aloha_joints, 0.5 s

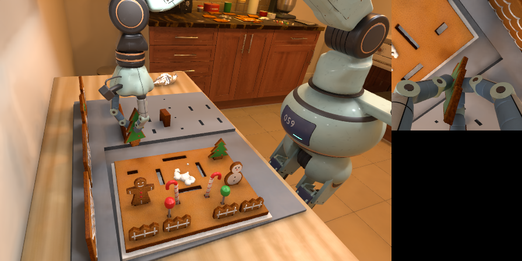R joints 1 50 68 4 57 68, 628 1 116, 0 6 -100, 32 -95 -6, 5, tips 0 -13 146, 7 6 144, -7 6 144. Torso joints 311. Base. Camera 706 514 447, -36 -75 -55, -92 37 10
[0.021, 0.872, 1.183, 0.073, 1.001, 1.183, 0.04, 0.000, -0.013, 0.146, 0.007, 0.006, 0.144, -0.007, 0.006, 0.144, 0.311, 0.000, 0.000, 0.000]

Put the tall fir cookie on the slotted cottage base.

[-0.073, 0.950, 1.069, 0.088, 1.020, 1.630, 0.00, 0.000, -0.005, 0.142, 0.001, 0.001, 0.140, -0.002, 0.001, 0.140, 0.311, 0.000, 0.000, 0.000]
